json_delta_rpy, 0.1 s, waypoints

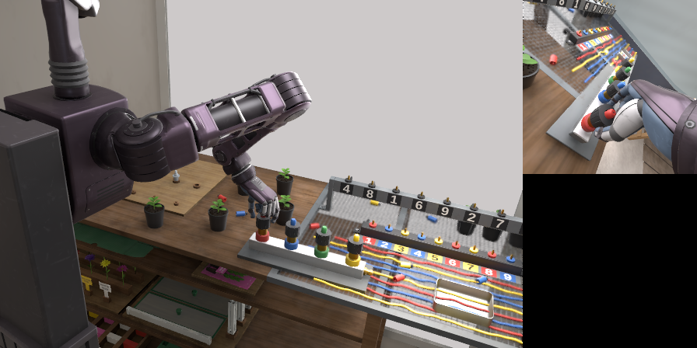R 430 -200 114, 0 -1 -100, 21 -98 1, 28, tips 13 11 105, 12 67 105, 5 37 63, -9 33 56, -18 33 50. Base. Camera -470 -746 773, 76 47 -45, 55 -84 5

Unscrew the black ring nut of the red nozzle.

{"arm": {"position": {"x": -0.6, "y": 0.1, "z": 0.7}, "rotation": {"roll": 0.0, "pitch": 0.1, "yaw": 0.2}, "grip": 0.36, "thumb": {"thumb_x": -0.1, "thumb_y": 0.6, "thumb_z": 0.0}, "index": {"index_x": 0.0, "index_y": -0.6, "index_z": 0.0}, "middle": {"middle_x": 0.0, "middle_y": -0.2, "middle_z": -0.6}, "ring": {"ring_x": -0.3, "ring_y": 0.1, "ring_z": -0.7}, "little": {"little_x": 0.3, "little_y": 0.0, "little_z": 0.1}}, "base": {"forward": 0.0, "left": 0.2, "turn_left": 0.0}}
